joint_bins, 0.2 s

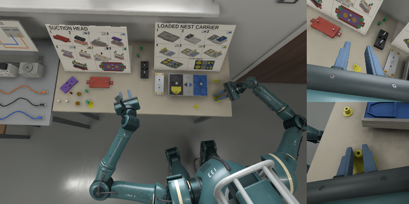R joints 60 52 -66 88 -59 70 -75, 474 -155 21, -11 78 -62, 99 13 -1, 19. L joints 89 75 -74 114 -122 67 49, 549 367 217, 80 7 -60, 9 -100 0, 30. Torso joints 266. Base. Camera 291 276 1095, 21 -4 -98, -20 -98 0

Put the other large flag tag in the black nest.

128 128 128 128 128 128 128 1 128 128 128 128 128 128 128 70 128 128 128 128
